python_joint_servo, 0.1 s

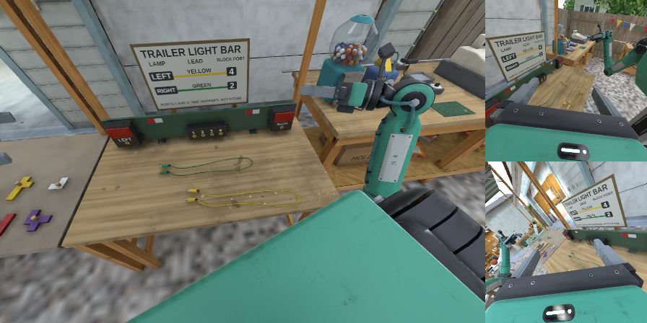R joints 6 33 49 134 -86 82 7, 434 -402 417, 79 60 -14, 50 -76 -41, 110. L joints 40 44 -7 105 -61 81 -45, 553 239 432, 9 -97 -23, -99 -7 -9, 110. Torso joints 636. Base. Camera 121 -38 663, 56 -30 -77, -47 -88 0
right.servo_j([0.102, 0.577, 0.850, 2.342, -1.500, 1.438, 0.128])
right.gripper.move(0.110)
left.servo_j([0.705, 0.766, -0.119, 1.830, -1.062, 1.414, -0.788])
left.gripper.move(0.110)
torso.move(0.636)
base.move(0.000, 0.000, 0.000)

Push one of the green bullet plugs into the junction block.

right.servo_j([0.106, 0.580, 0.838, 2.346, -1.509, 1.434, 0.135])
left.servo_j([0.702, 0.767, -0.116, 1.820, -1.058, 1.419, -0.797])
base.move(0.007, 0.018, 0.018)
